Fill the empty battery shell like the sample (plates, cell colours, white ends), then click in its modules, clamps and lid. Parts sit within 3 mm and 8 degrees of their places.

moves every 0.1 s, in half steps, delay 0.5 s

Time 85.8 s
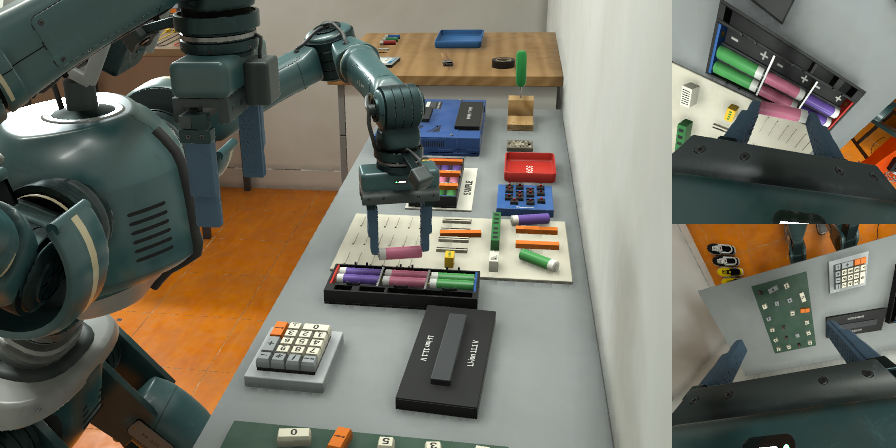C523 R476564419501600500521500598110e419540382 L519629526499600500400499499064e498567598

hold
hold
hold
L502506500
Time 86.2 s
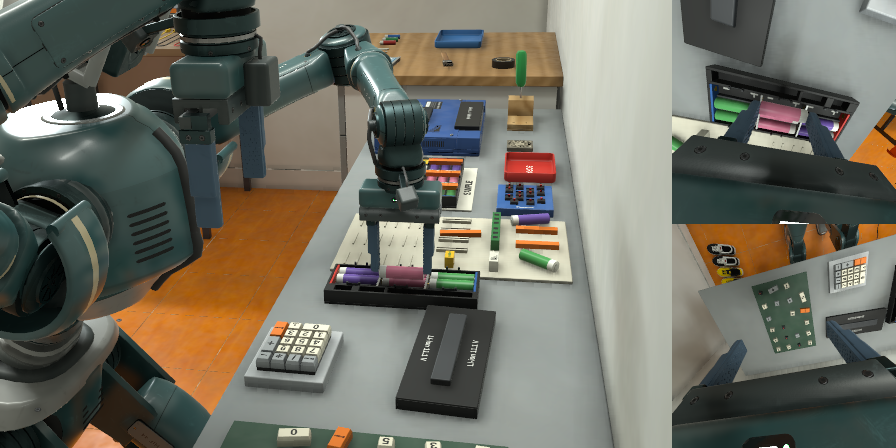C523 R476564419501600500521500598110e419540382 L519632517499600500402499520064e503568590

L502512500
L500514500
L498510500
L498506500
L496504501
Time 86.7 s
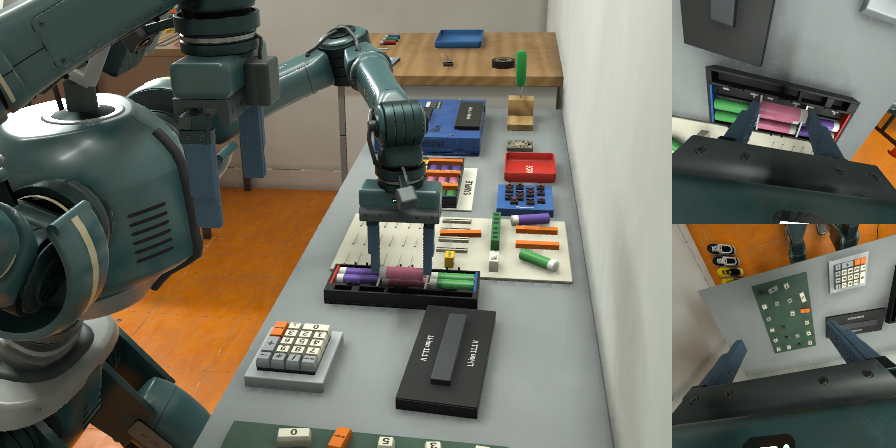C523 R476564419501600500521500598110e419540382 L519632517499600500402499520064e503568590

L496504501
L500504500
L502510500
L502514500
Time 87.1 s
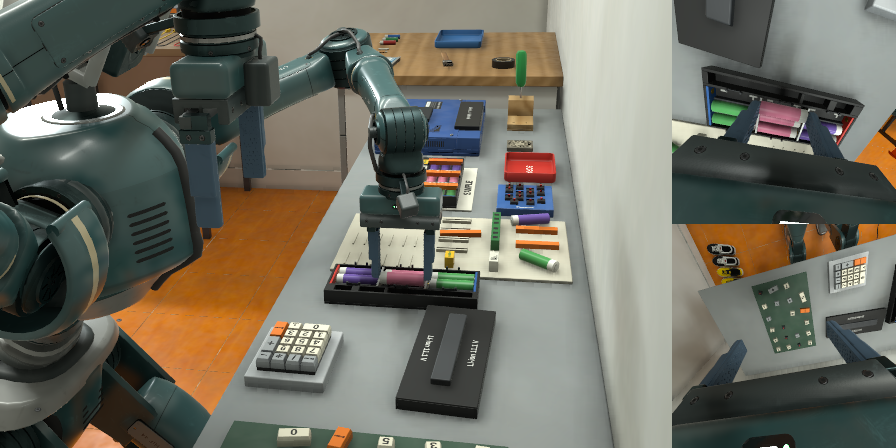C523 R476564419501600500521500598110e419540382 L519635517499600500402499520064e503569590

L502510500
hold
hold
hold
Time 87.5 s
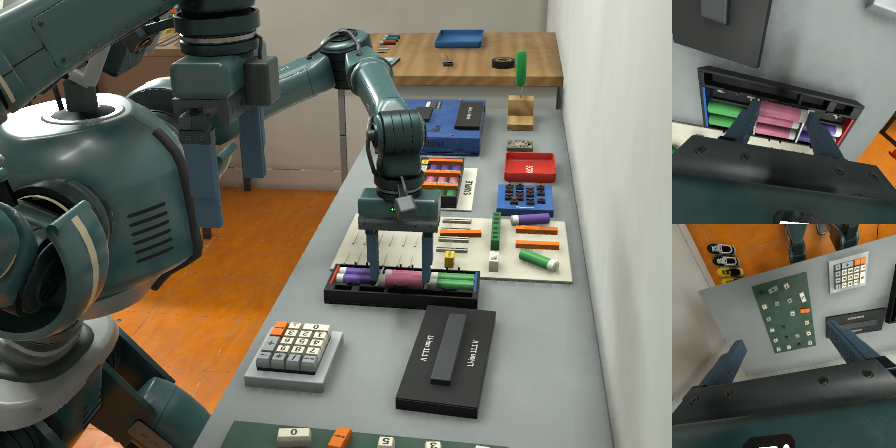C523 R476564419501600500521500598110e419540382 L518635517499600500402499520064e503569590

L500500500500500500510
L500500500500500500508
hold
hold
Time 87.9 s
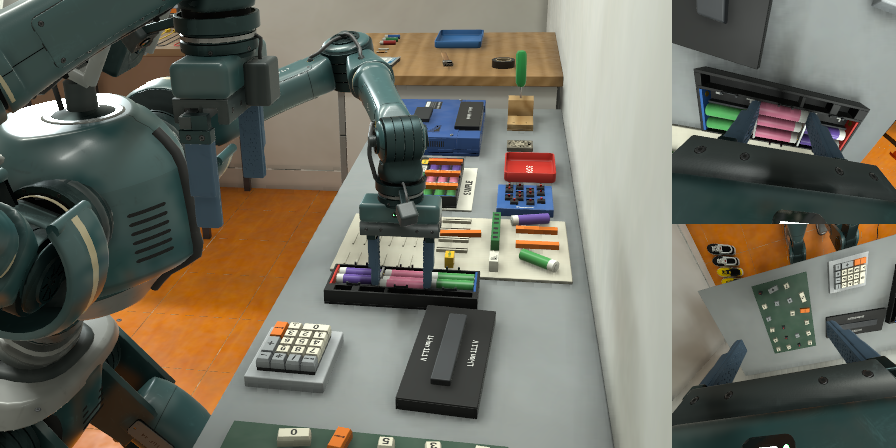C523 R476564419501600500521500598110e419540382 L519637517499600500402499520064e503570590

L502496502
L507478509
L519462520500498500500
L547470546500494500500
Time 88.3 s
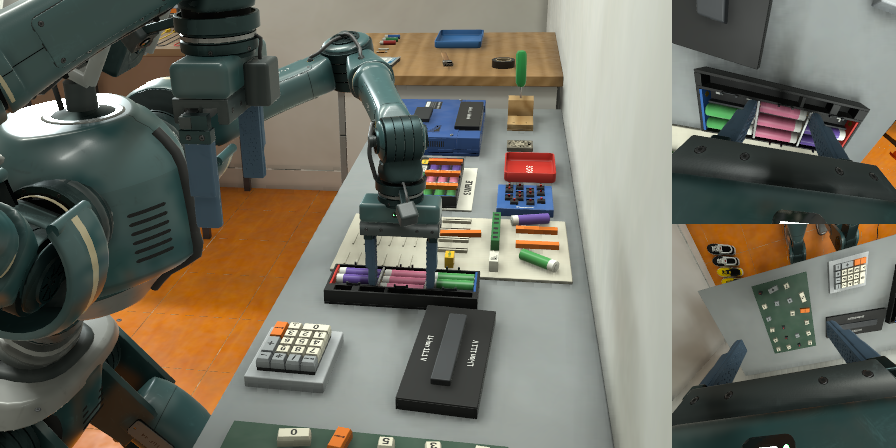C523 R476564419501600500521500598110e419540382 L519637517499600500402499520073e503570590

L572488571500490500500e479504537
L585500585500488500500e479510537
L589500589502488500500e482512531
L589500589502490500500e489512520
